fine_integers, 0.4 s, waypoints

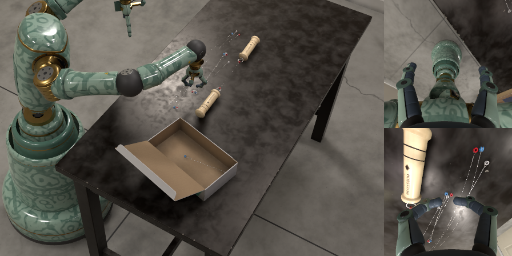R 547 -199 58, -1 0 -100, -92 38 1, 13, tips 0 -13 84, 0 12 85. L 358 -2 208, 0 0 -100, 0 -100 0, 83, tips 0 50 96, 0 -49 97. Camera 150 -1527 1477, 19 62 -76, 97 -25 3
54679,-19908,5845,17449,-26068,-103,1331,0,-1262,8436,0,1158,8455,35806,-162,20779,-31395,-10,32,8320,0,4966,9636,0,-4933,9671

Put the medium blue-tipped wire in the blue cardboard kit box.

56513,-16963,2472,20727,-23559,-16,1311,0,-1243,8502,0,1155,8494,35807,-149,20776,-31393,-4,35,8320,0,4966,9636,0,-4933,9671
